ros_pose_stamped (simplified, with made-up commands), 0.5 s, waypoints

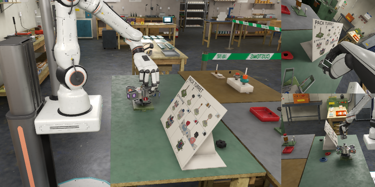R 447 84 1046, 0 -1 -100, 44 -90 1, 23, tips 22 44 176, 33 88 178, 8 88 177, -14 60 79, -31 59 72. Base. Camera 269 -1055 1489, 11 92 -38, 99 -11 1
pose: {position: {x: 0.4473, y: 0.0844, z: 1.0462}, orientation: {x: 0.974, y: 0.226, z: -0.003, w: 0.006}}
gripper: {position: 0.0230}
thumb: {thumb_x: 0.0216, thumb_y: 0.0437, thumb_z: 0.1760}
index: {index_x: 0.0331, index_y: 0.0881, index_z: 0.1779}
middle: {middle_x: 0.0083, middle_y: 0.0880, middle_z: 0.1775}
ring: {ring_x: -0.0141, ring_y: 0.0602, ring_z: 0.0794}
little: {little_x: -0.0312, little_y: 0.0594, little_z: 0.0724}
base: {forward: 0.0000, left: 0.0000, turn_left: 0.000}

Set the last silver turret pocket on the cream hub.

pose: {position: {x: 0.4412, y: 0.1936, z: 1.0752}, orientation: {x: 0.881, y: 0.473, z: 0.000, w: -0.003}}
gripper: {position: 0.0094}
thumb: {thumb_x: 0.0254, thumb_y: 0.0791, thumb_z: 0.1625}
index: {index_x: 0.0306, index_y: 0.0698, index_z: 0.1714}
middle: {middle_x: 0.0079, middle_y: 0.0712, middle_z: 0.1700}
ring: {ring_x: -0.0147, ring_y: 0.0609, ring_z: 0.0792}
little: {little_x: -0.0301, little_y: 0.0585, little_z: 0.0729}
base: {forward: -0.0003, left: 0.0000, turn_left: 0.000}
